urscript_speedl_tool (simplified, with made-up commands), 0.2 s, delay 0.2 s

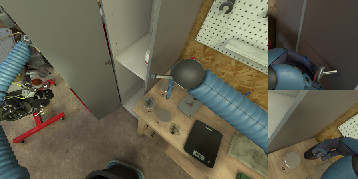R 174 498 321, 0 100 0, 33 0 95, 116, tips 15 -27 139, 23 111 142, 6 111 142, -11 111 137. L -454 599 538, 45 54 -71, -85 0 -53, 34, tips 15 -16 144, 23 -65 142, 6 -65 142, -11 -66 137. Camera 1677, 0 86 51, 100 0 0

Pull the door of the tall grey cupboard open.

right: speedl(in_tool([-0.002, 0.002, 0.001, 0.00, 0.00, 0.00]), a=5)
right: rq_move(0)
right: set_thumb([0.000, 0.000, 0.000])
right: set_index([0.000, 0.000, 0.000])
right: set_middle([0.000, 0.000, 0.000])
right: set_ring([0.000, 0.000, 0.000])
left: speedl(in_tool([-0.048, 0.011, -0.081, 0.44, 0.01, -0.22]), a=5)
left: rq_move(186)
left: set_thumb([0.000, 0.000, 0.000])
left: set_index([0.000, 0.000, 0.000])
left: set_middle([0.000, 0.000, 0.000])
left: set_ring([0.000, 0.000, 0.000])
